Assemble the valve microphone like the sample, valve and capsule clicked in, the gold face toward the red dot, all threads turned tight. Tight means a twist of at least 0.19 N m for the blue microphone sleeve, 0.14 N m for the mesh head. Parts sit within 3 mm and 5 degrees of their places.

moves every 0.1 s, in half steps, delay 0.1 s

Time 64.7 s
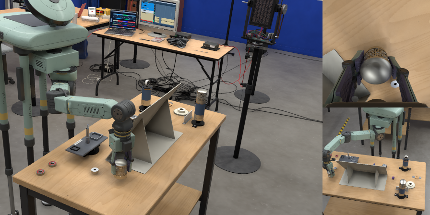C524 R475706558500600499420499440049e403665608

R411464554503478501500
R414472562504476502500
R424474574503472501500
R443472588503470501500
R468472600503466501500
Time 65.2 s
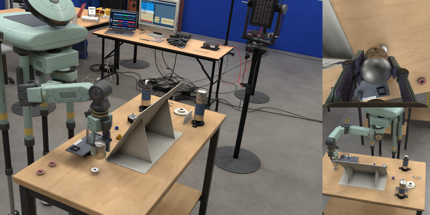C524 R453696574501600499435500424049e373661610

R497472605502466503500
R520474604502468503500
R535476601503470501500
R542476604503470501500
R541476602503472501500
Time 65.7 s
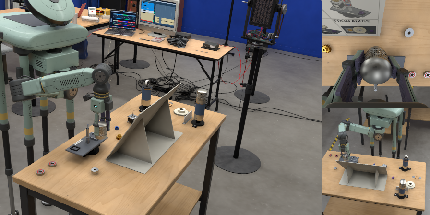C524 R452688601500600499461499408049e368657612

R542476604502472499500
R539476603502472499500e544474502
R536476606503472501500
R534476607503472501500
R533478605502472499500
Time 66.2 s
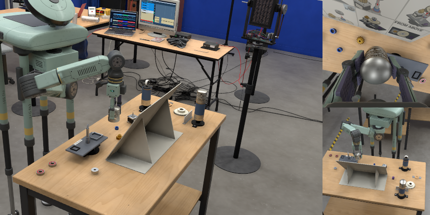C524 R462682630500600499486499401049e380651612

R533478605502472499500e562472510
R533478608502472499500e568468515
R533478608500474500500e574470518
R532478603502474499500
R535478604503472501500e596496518
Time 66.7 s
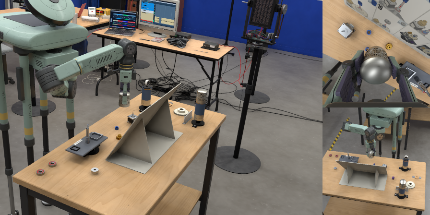C524 R471676659500600499512499401049e397644615

R535478604503472501500e600498525
R536478606500472500500e596488537
R536476606500472500500e605498543
R534478602502474499500e598500548
R534480602502474499500e584488559
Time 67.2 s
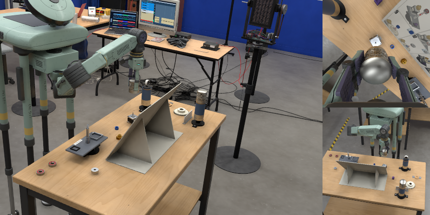C524 R480670687499600499538500407049e425641625

R532478603502474499500e586494565
R533482605502472499500e590506572
R533492605502472499500e582504578
R531502599501474497500e564500575
R527512588501476497500e550500565
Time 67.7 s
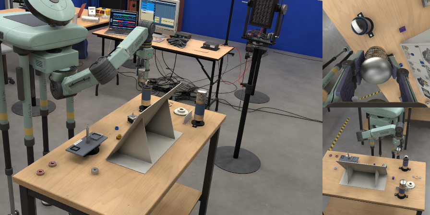C524 R489665716499600500560501420049e449640644

R522518567502480499500
R515518545502486499500
R509512525502492499500
hold
hold
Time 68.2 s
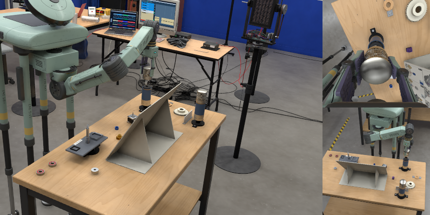C524 R494669733500600500573500431049e458641657

hold
hold
R500504500
R500512500
R502532499
